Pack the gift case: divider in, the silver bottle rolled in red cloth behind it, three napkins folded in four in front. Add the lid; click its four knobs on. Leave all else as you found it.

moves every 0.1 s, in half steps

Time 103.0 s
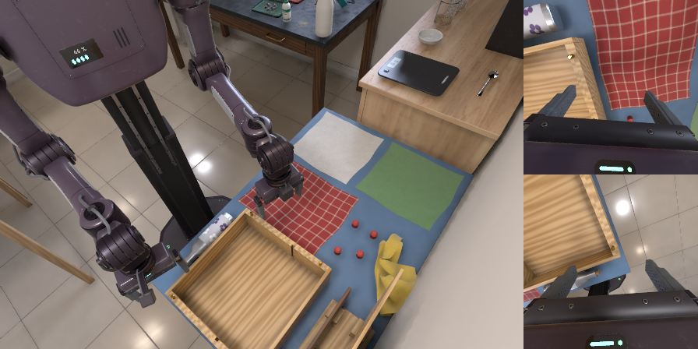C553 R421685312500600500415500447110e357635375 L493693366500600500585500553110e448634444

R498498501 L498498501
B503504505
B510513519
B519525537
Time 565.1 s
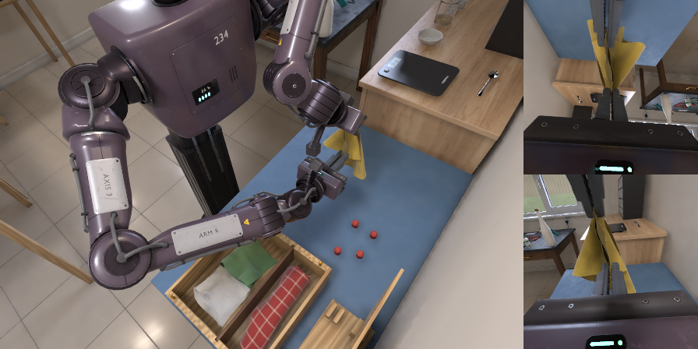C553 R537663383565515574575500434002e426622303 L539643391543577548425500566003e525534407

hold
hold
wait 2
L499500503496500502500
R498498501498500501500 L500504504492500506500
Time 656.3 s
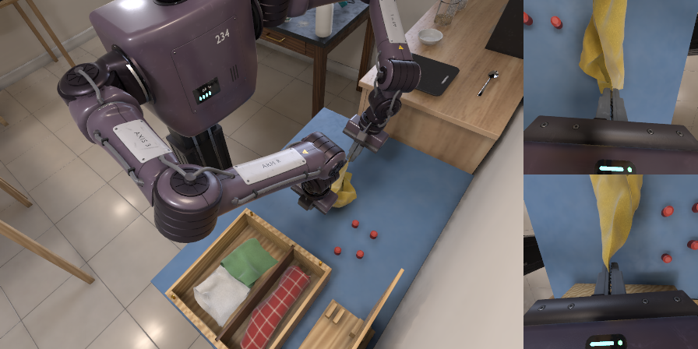C553 R513693366495598520574517435001e461595313 L548693405473596495426483565002e563598476

R481420515486500491500 L482420514480500497500
R481420512486500491500 L484420513483500498500
R485418510489498492500e496446500 L487418509487498496500
R488420506493498495500e493426504 L489418508487500498500
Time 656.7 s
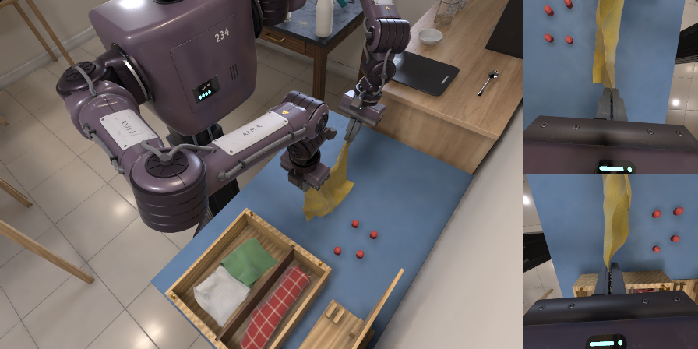C553 R510675369502599510575505434001e459584312 L545675407477595481425494566002e555592492

R488422504495500496500e489430506 L490422507490500498500
R491428505495500496500e488438506 L491428505493500499500
R493448504496500497500e490448507 L493448504496500500500
R495468503499500498500e492462506 L495468503496500500500
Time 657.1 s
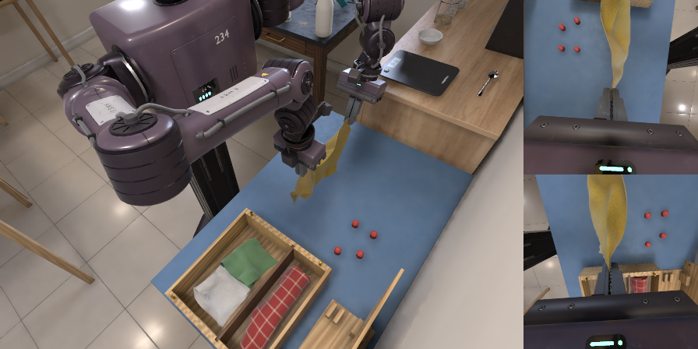C553 R508660370505600507575501434001e456569313 L543660409477594476425499566002e549590498

R496484502499500498500 L497484499
hold
hold
hold
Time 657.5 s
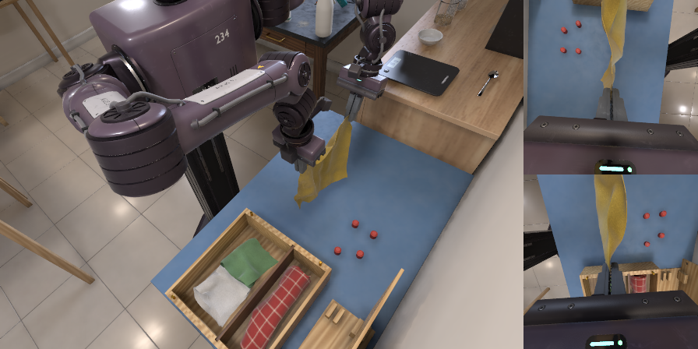C553 R508658370506600506575500434001e456567314 L544658409477594474425500566002e548590499

L496498502
hold
hold
hold
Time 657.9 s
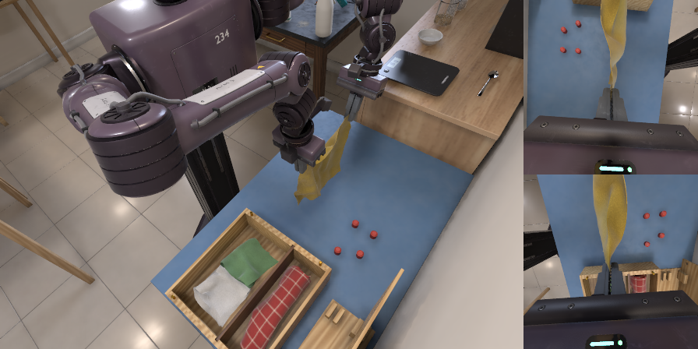C553 R508658370506600506575500434001e456567314 L543658409477594474425500566002e548590499

hold
hold
hold
hold
